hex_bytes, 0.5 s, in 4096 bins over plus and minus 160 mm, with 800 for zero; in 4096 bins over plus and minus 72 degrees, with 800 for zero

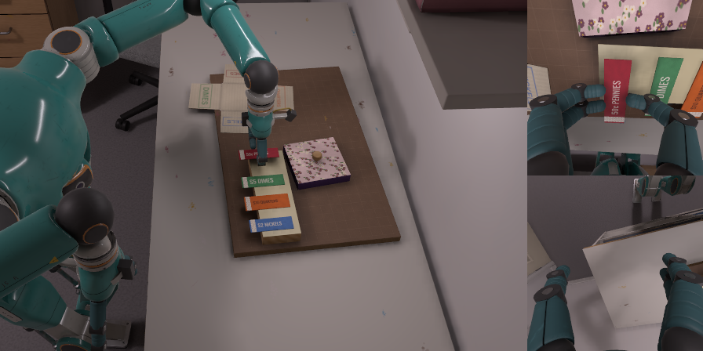R -204 841 464, 0 100 0, 10 0 100, 126, tips 0 -75 146, 12 74 147, -12 74 147. L 27 1039 994, 1 100 0, 14 0 -99, 25, tips 0 22 130, 12 -20 131, -12 -19 130. Base. Camera 1106, 3 75 66, 100 -4 0

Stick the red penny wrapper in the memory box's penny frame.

80080080080080080000080080080080080080080080080080D34765B7FC807833EBD800800800800800800800800800800800800
